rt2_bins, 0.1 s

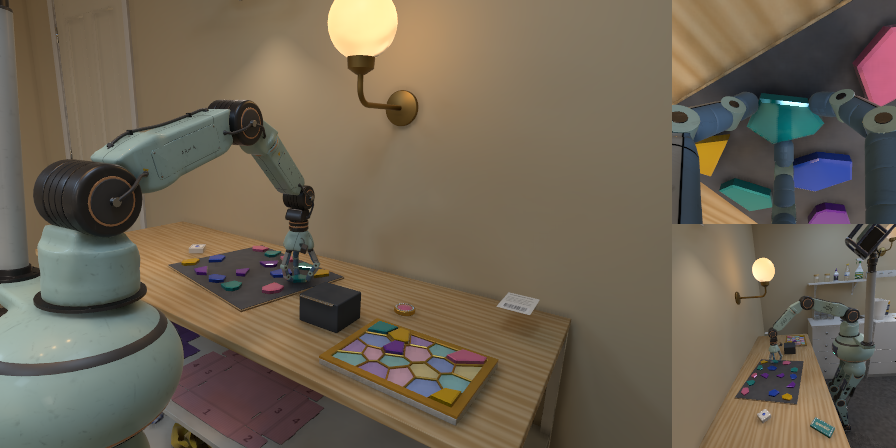R 620 90 32, 0 0 -100, -36 93 0, 45, tips 0 -31 146, 27 16 146, -25 14 146. Base. Camera -320 -722 493, 79 57 -23, 59 -81 2

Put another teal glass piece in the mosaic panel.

0 127 126 145 128 128 119 201 128 128 128 128 128 128 128 128 128 128 128 128
